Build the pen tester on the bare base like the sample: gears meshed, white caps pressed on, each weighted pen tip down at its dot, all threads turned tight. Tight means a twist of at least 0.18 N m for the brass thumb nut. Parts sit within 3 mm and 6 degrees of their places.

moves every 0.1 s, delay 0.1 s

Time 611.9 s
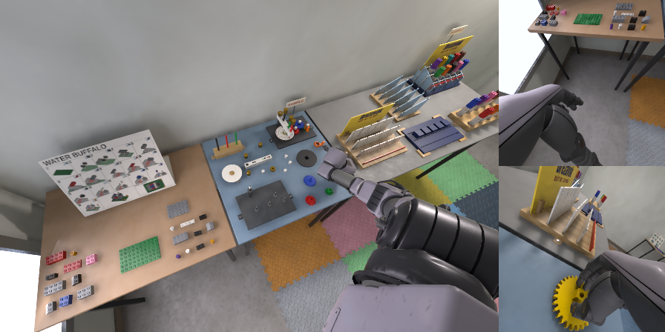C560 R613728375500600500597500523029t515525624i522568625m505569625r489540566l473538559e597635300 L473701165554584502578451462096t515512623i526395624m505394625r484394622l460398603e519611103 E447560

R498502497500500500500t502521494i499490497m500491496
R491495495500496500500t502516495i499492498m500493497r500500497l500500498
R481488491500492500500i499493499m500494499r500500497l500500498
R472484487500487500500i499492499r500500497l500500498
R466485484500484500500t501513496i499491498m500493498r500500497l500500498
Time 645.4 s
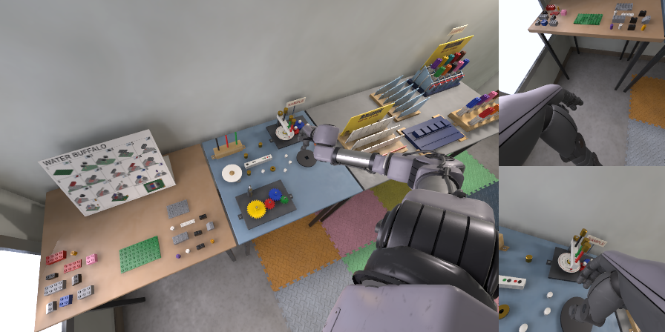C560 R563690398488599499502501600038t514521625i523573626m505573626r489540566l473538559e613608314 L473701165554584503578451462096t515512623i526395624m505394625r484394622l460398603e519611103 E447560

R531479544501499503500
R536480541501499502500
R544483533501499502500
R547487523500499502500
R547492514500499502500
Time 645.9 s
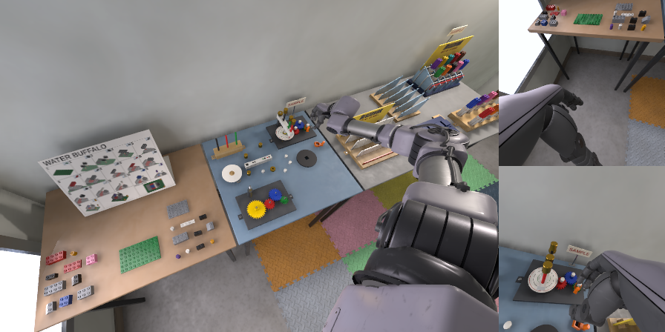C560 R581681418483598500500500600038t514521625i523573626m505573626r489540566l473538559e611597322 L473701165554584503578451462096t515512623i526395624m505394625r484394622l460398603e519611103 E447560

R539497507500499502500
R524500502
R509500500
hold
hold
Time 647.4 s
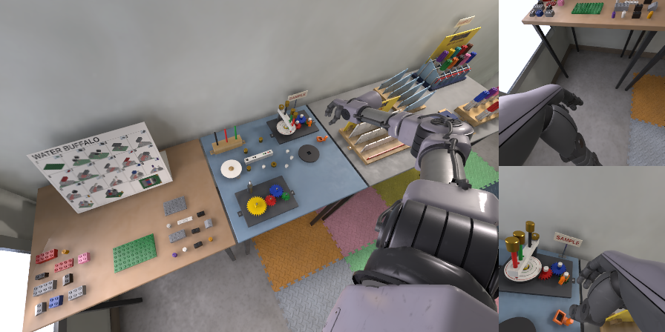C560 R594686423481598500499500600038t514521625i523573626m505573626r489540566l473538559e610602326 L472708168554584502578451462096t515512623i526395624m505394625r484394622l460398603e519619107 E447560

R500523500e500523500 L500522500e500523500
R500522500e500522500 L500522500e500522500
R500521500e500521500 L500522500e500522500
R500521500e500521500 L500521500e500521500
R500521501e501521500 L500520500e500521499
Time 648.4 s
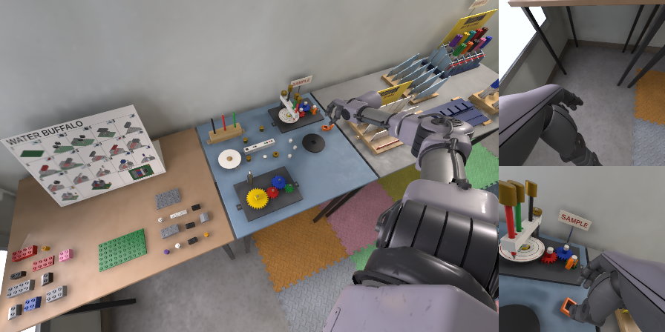C560 R596680418481598500499500600038t514521625i523573626m505573626r489540566l473538559e611595321 L472701164554584502578451461096t515512623i526395624m505394625r484394622l460398603e518612103 E447560

R500506500e502503502 Le498507497
hold
hold
hold
L500501500
R500501500
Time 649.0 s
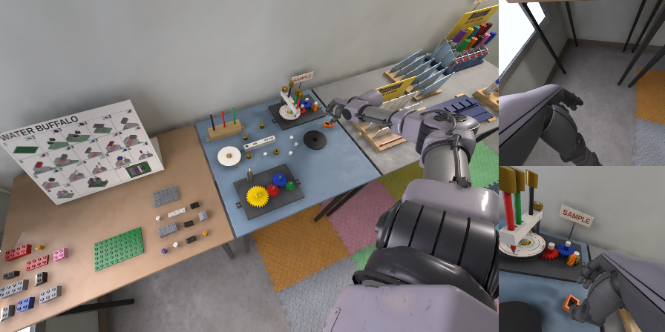C561 R595679418481598500499500600038t514521625i523573626m505573626r489540566l473538559e612593322 L473700163554584502578451462096t515512623i526395624m505394625r484394622l460398603e519611101 E447560

R500507499501500501500
R500515498501500503500
R500522498
R500523499
R500519500
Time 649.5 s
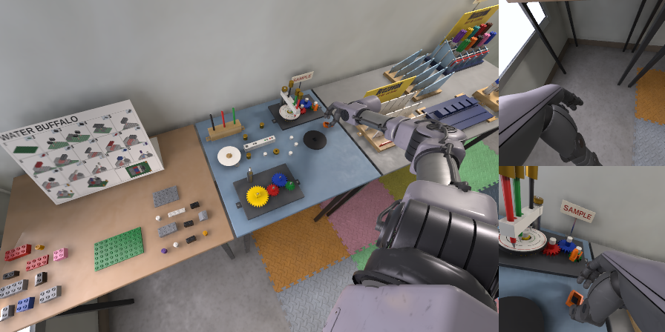C561 R594686418478598500499499600038t514521625i523573626m505573626r489540566l473538559e608603320 L473701163554584502578451462096t515512623i526395624m505394625r484394622l460398603e519611101 E447560

R500513500
R500507500500500500500
hold
R501501500
hold
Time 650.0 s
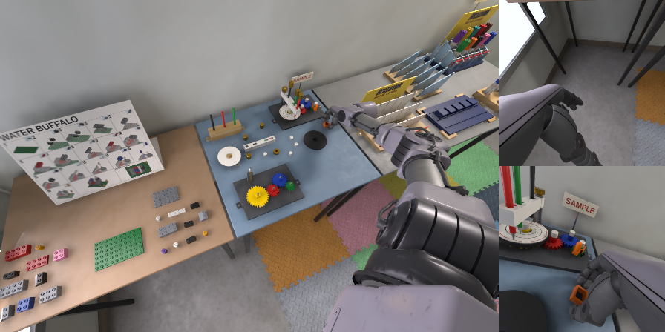C561 R594690418478598500498499600037t514521625i523573626m505573625r489540566l473538559e606607320 L473701163554584502578451462096t515512623i526395624m505394625r484394622l460398603e519611101 E447560

hold
Rt501502500i500497500m500498500
R500501499499500499500t501504499
Rt501510498i500494499m500495499r500500498l500500499
Rt501517496i499491498m500492498r500500497l500500497
Rt501520495i499490497m500490497r500500497
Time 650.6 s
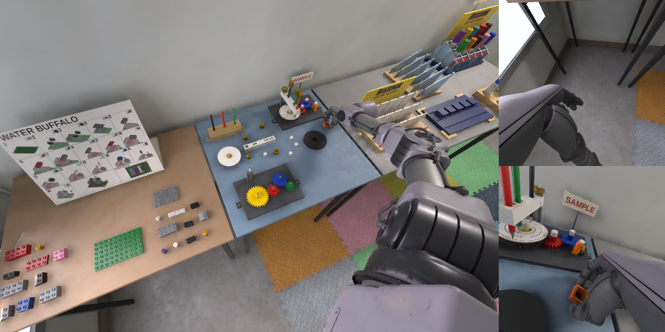C561 R595690418479598500499500600026t516528623i522568625m505569625r489540565l473538559e605607320 L473701163554584502578451462096t515512623i526395624m505394625r484394622l460398603e519611101 E447560

Rt501512497m500493498r500500497l500500498
Rt501512497i499492498m500493498r500500497l500500498
Rt502514496i499492498m500493498r500500497l500500498
Rt502515496i499491498m500493498r500500497l500500498
Rt502516495m500492498r500501497l500501498
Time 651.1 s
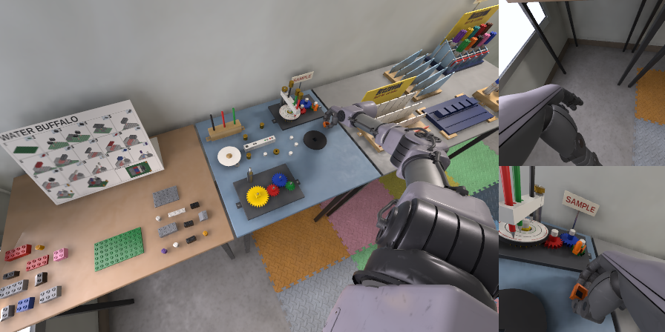C561 R595690418479598499499500600021t515530623i522566625m505566624r489540560l473538555e605607320 L473701163554584502578451462096t515512623i526395624m505394625r484394622l460398603e519611101 E447560

Ri499490498l500501498
Rt502517495r500501498l500501498
Rm500491497r500501498l500501498
R499497499t502518494 L500497500
R499492499e501492500 L500492500e500492500
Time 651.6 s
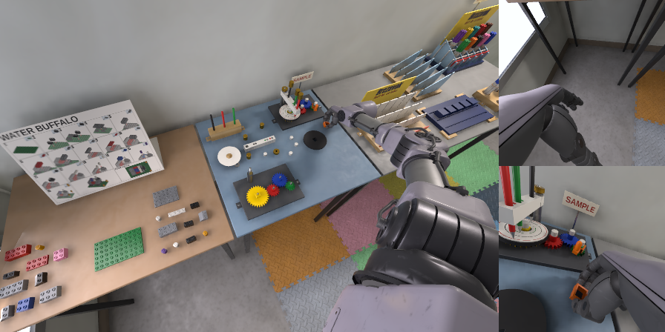C561 R595690418479598500499500600021t515530623i522566625m505566625r488542556l472539552e606606320 L473701163554584502578451462096t515512623i526395624m505394625r484394622l460398603e519611101 E447560

R500486500e499486500 L500486500e500486501
R500481500e498482500 L500481500e501481501
R500477500e501477500 L500477500e499477499
R500472500e504471500 L500472499e497472496
R501473500e504472500 L500474500e497474497
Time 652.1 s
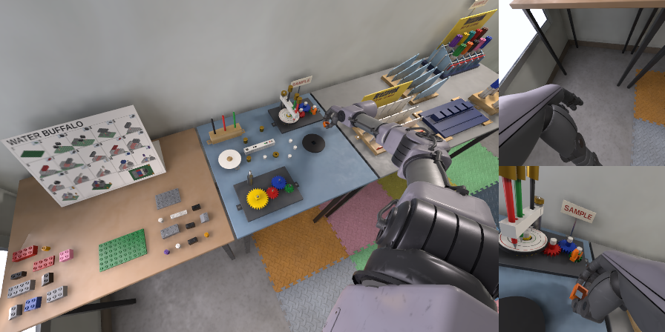C560 R595684418479598500499500600021t515530623i522566625m505566625r488542556l472539551e607599320 L472694164554584502578451461096t515512623i526395624m505394625r484394622l460398603e517604101 E447560

R500476500e502475500 L500476500e499477499
R500479500e500478500 L500479500e500479500
R500478500e501478500 L500478500e500478500
R500479500e500478500 L500479500e500479500
R500480500e499480500 L500480500e501480501
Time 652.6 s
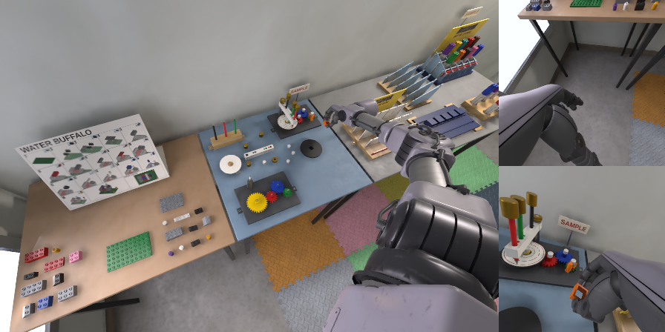C560 R591685419479598500499500600021t515530623i522566625m505566625r488542556l472539551e604601321 L469696165554584502578451461096t515512623i526395624m505394625r484394622l460398603e514606102 E447560

R500480500e499480500 L500480500e500480501
R500478500e501478500 L500478500e500478500
R500479500e500478500 L500479500e500479500
R500479500e500479500 L500479500e500479500
R500480499e500479500 L500480500e500480500
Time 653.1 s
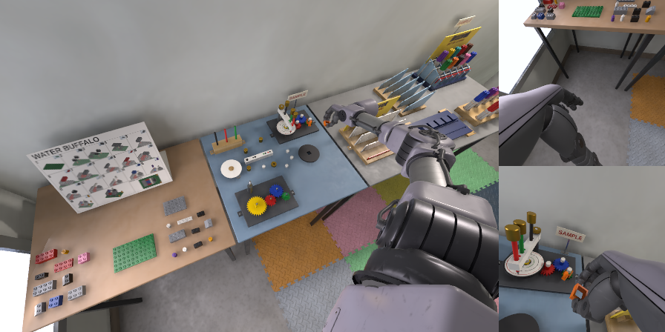C560 R594689422479598500499500600021t515530623i522566625m505566625r488542556l472539551e606605324 L472700168554584502578451462096t515512623i526395624m505394625r484394622l460398603e517610104 E447560

R500479500e500479500 L500479500e500479501
R500479500e499479500 L500479500e501479501
R500478500e499479500 L500478500e500479501
R500477500e500477500 L500477500e500477500
R500478500e499478500 L500478500e500478501
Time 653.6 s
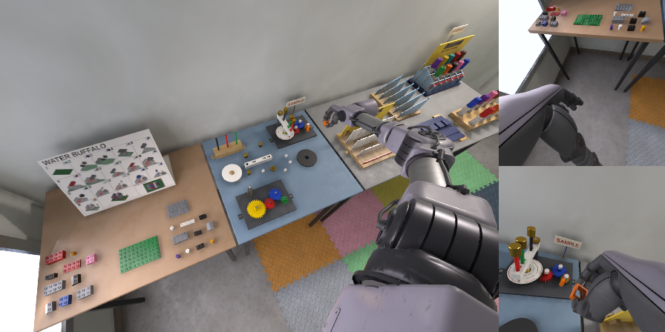C560 R597685416479598500499500600021t515530623i522566625m505566625r488542556l472539551e608600318 L473696162554584502578451461096t515512623i526395624m505394625r484394622l460398603e518605099 E447560

R500483500e496484500 L500483500e503483504
R500489500e495489500 L500489500e504488505
R500495500e497495500 L500495500e502494503
hold
L500499500
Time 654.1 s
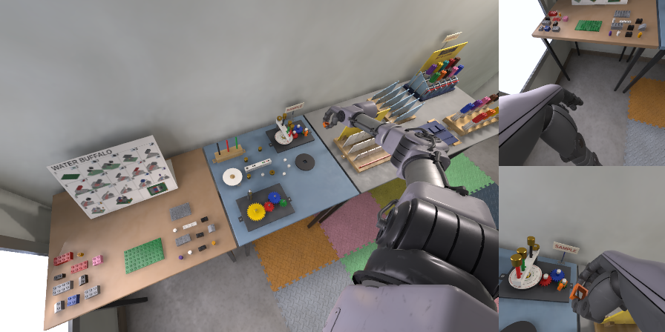C560 R594691420479598499498500600021t515530623i522566625m505566625r488542556l472539551e605609323 L474702165554584503579451462096t515512623i526395624m505394625r484394622l460398603e520613104 E447560

hold
hold
R494507491500505499500
R488514482500510498500
R483519473500514498500
R482518473500516499500
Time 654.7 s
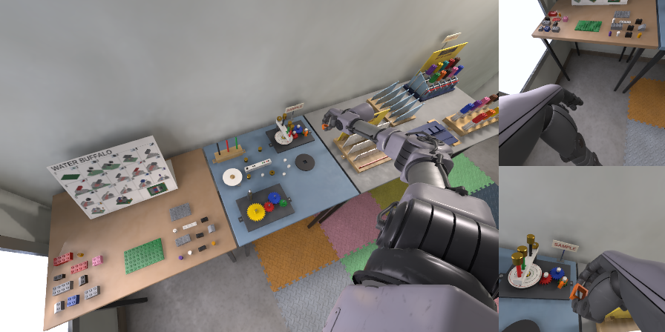C560 R591695416481598501507501600021t515530623i522566625m505566625r488542556l472539551e609612317 L474702165554584503579451462096t515512623i526395624m505394625r484394622l460398603e520613103 E447560

R481516472500517499500
R479516470500518498500
R479515469500519498500t503518495i499490497r500501500l500501500
R478515468500520498500
R479514468499520498500
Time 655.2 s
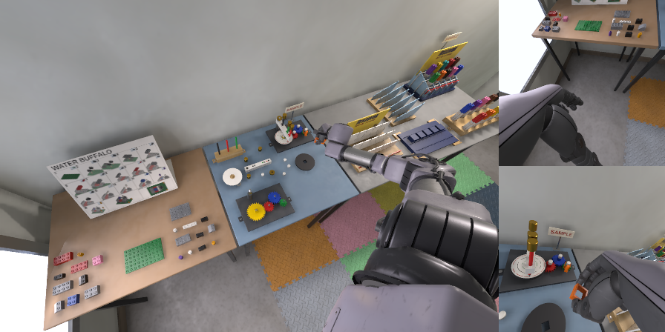C560 R581703401486599506538500593021t516530624i522566625m505566625r488542556l472540551e611621307 L474702165554584503579451462096t515512623i526395624m505394625r484394622l460398603e520613104 E447560

R478514469499519498500
R478514468498519499500
R478514467498519499500
R479513468498519498500
R478513469498519498500t502517494m500492497
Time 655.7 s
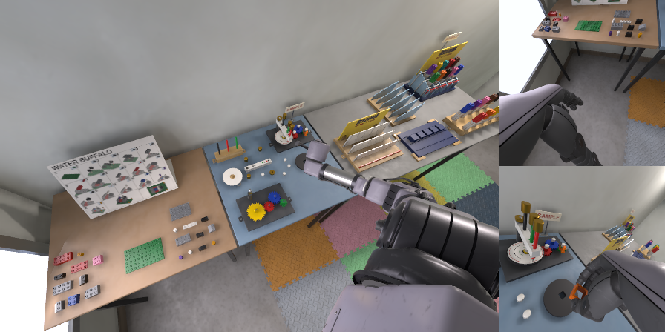C560 R570710384491599508567500574021t516530624i522566625m505566625r488543556l472540551e601636297 L474702165554584503579451462096t515512623i526395624m505394625r484394622l460398603e520613104 E447560

R477513468498520498500
R478513468498519498500
R478512468497519499500
R479512468497519499500
R479512468498519499500
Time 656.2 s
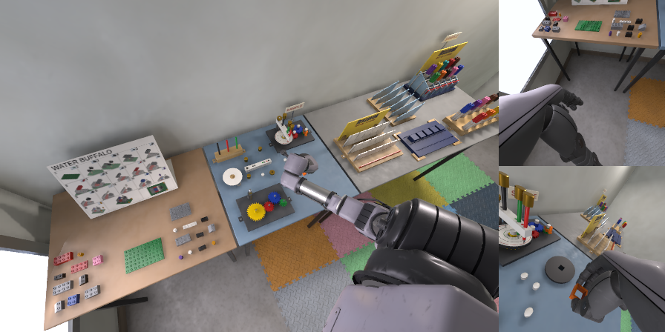C560 R559716368496600507588500547021t516530624i522566625m505566625r488543556l472540551e584648287 L474702165554584503579451462096t515512623i526395624m505394625r484394622l460398603e520613104 E447560

R479512468498519499500
R478512467497519499500
R479511469497519499500
R479511469497519500500
R479511468497519500500
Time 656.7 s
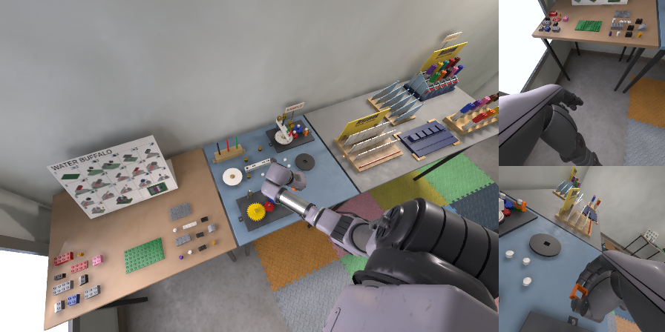C560 R549722351500600504599500515021t516530624i522566625m505566625r488543556l472540551e569653281 L474702165554584503579451462096t515512623i526395624m505394625r484394622l460398603e520613104 E447560

R480510470497518500500
R483508474498516500500t501518494
R489505483498511500500
R495502492
hold
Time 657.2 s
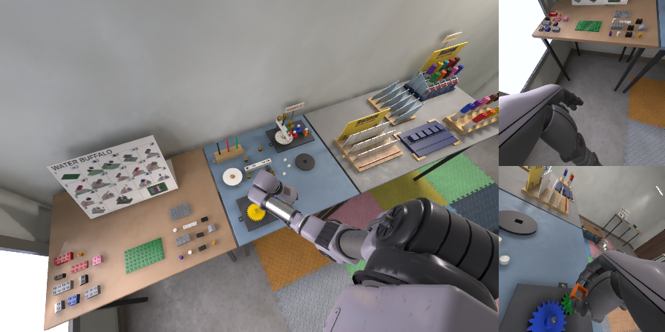C560 R541726338500600500599500489021t515530624i522566625m505566625r488543556l472540551e561654278 L474702165554584503579451462096t515512623i526395624m505394625r484394622l460398603e520613104 E447560

hold
hold
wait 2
R501500501
hold
hold
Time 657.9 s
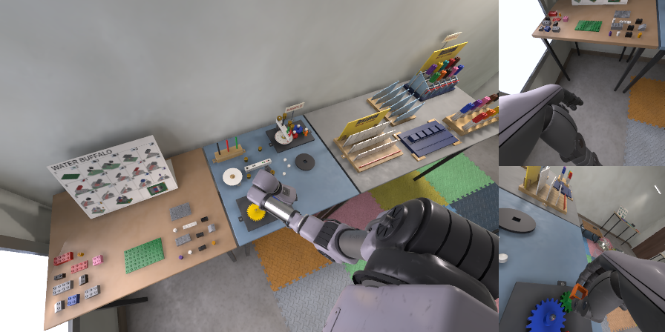C560 R541726338500600500599500489021t515530624i522566625m505566625r488543556l472540551e561654278 L474702165554584503579451462096t515512623i526395624m505394625r484394622l460398603e520613104 E447560

hold
R499505499501499500500
R499508498502499500500
R499509497502499500500
R500508499
R500510500
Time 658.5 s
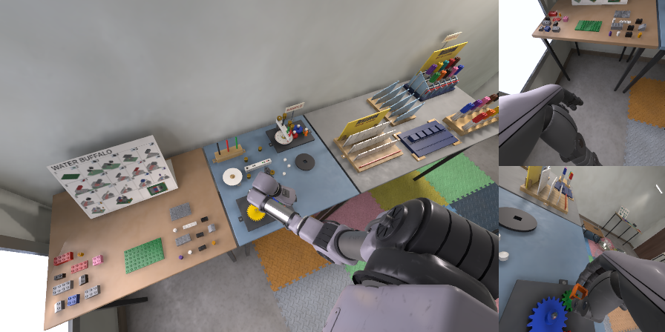C560 R540729338500600502600500491021t515530624i522566625m505566625r488543556l472540551e560655277 L474702165554584503579451462096t515512623i526395624m505394625r484394622l460398603e520613104 E447560

R500513500
R500514499
R500512500
hold
R500502500
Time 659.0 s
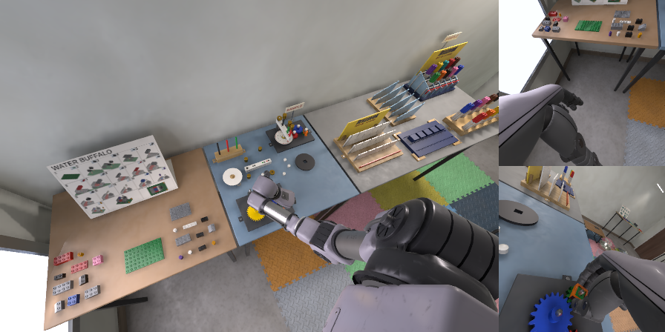C560 R541735338500600502600500491021t515530624i522566625m505566625r488543556l472540551e557654278 L474702165554584503579451462096t515512623i526395624m505394625r484394622l460398603e520613104 E447560

hold
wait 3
Rt501509498i500495499m500496499
Rt500501500i500499500m500499500
Rt500499500i500501500m500501500
hold
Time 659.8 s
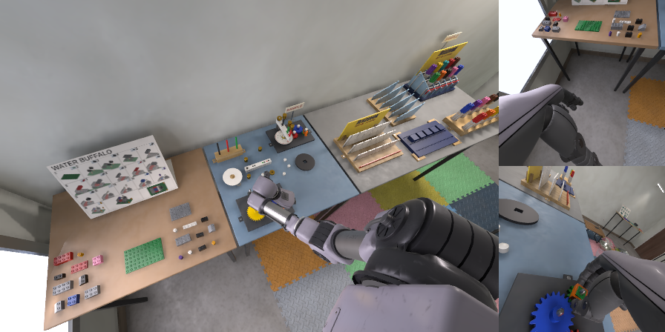C560 R541735338500600502600500491024t515528624i522567625m505567625r488543556l472540551e557655278 L474702165554584503579451462096t515512623i526395624m505394625r484394622l460398603e520613104 E447560

R500500500t500500499i500501500m500501500
Rt500499500i500501500m500501500
Rt500497500i500503500m500504500
R500498501t500498500i500502500m500502500
R500490501t500495500i500505500m500505500r500499503l500499502
R502481503500499500500t500495500r500499505l501498505
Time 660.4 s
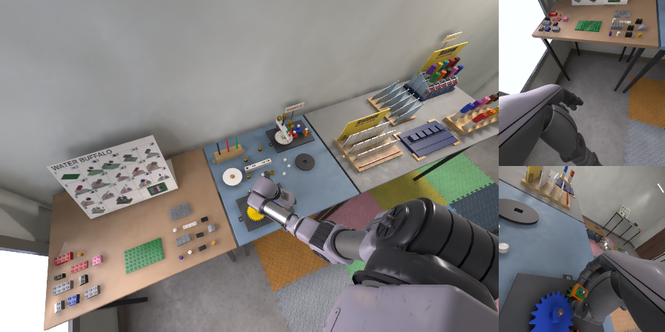C560 R541735338500600502600500491030t515526624i523570625m505570625r488543556l472540551e558655278 L474702165554584503579451462096t515512623i526395624m505394625r484394622l460398603e520613104 E447560

R511477515500496501500t500495501r500499505l501498506
R520477529500493501500r500499505
R526477538500491502500r500499505l500500503
R528477541500490503500r500499504l500500502
R529477541499490503500
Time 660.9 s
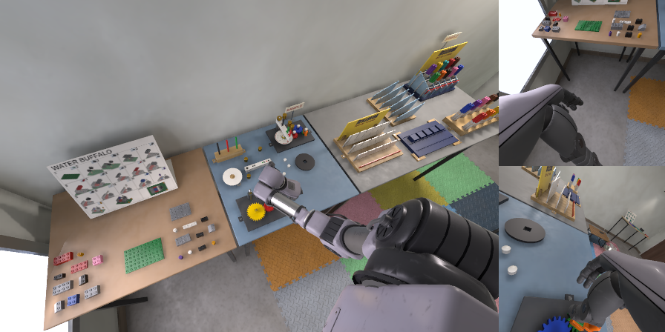C560 R548723350497600502600503501039t515520625i523574625m505574625r489541564l473538558e571652285 L474702165554584503579451462096t515512623i526395624m505394625r484394622l460398603e520612103 E447560

R528478541499490503500
R528478541499490503500
R529478542500489503500
R529479542500490503500
R529479542499490503500
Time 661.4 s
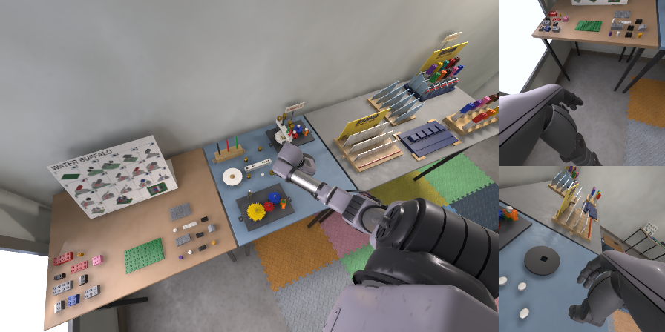C560 R563712371492600499598508519039t515520625i523574625m505574625r489540566l473538559e586642300 L474702165554584503579451462096t515512623i526395624m505394625r484394622l460398603e520612103 E447560

R528480541499490502500
R528480542499489502500
R529482543499489503500
R529484541499490503500
R526489537499492502500
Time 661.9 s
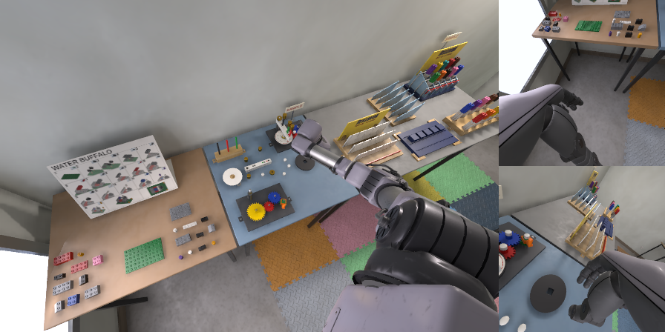C560 R577703393487599495592514537039t515520625i523574625m505574625r489540566l473538559e594629314 L474702165554584503579451462096t515512623i526395624m505394625r484394622l460398603e520612103 E447560

R521494530500493501500
R512497518500496501500
hold
hold
hold
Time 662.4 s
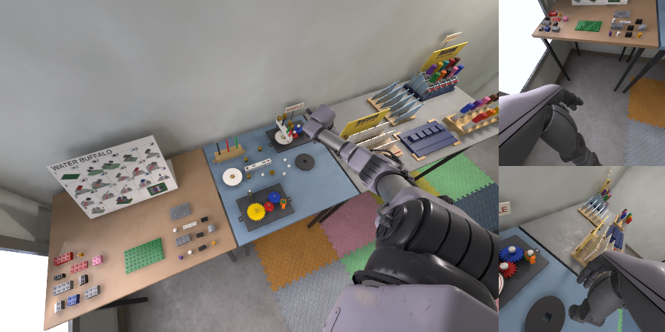C560 R585700403486599493588516544039t515520625i523574625m505574625r489540566l473538559e591626318 L474702165554584503579451462096t515512623i526395624m505394625r484394622l460398603e520613103 E447560

hold
hold
R499501500
hold
hold
hold
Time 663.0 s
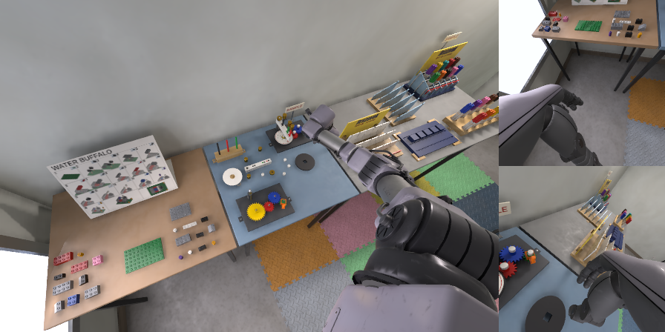C560 R584700403486599493589516544039t515520625i523574625m505574625r489540566l473538559e591626318 L474702165554584503579451462096t515512623i526395624m505394625r484394622l460398603e520613104 E447560

hold
R500504500e501504499 L500504500e500504500
R500511500e501511499 L500511500e500511500
R500519499e501519500 L500519500e500519500
R500524500e499523499 L500524500e501524501
R500529500e495527499 L500529500e503528504
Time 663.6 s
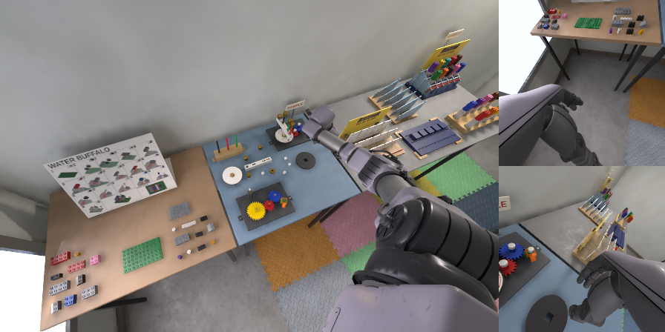C560 R587700398486599493588516544039t515520625i523574625m505574625r489540566l473538559e593626313 L476702160554584503579451462096t515512623i526395624m505394625r484394622l460398603e523612099 E447560

R500526500e496525499 L500526500e502526503
R500524499e499523499 L500523500e501523501
R500520500e501521500 L500520500e499520499
R500522500e500522500 L500522500e500522500
R500522500e500522500 L500522500e500522500
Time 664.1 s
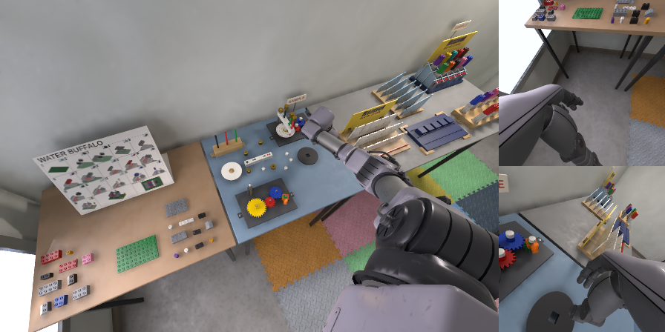C560 R583701401486599493589516543039t515520625i523574625m505574625r489540566l473538559e588626316 L471703164554584502578451462096t515512623i526395624m505394625r484394622l460398603e518613103 E447560

R500522500e500522500 L500522500e500522500
R500521500e501522500 L500521500e500522499
R500519500e503520500 L500519500e498520498
R500514500e506516500 L500514500e497515495
hold
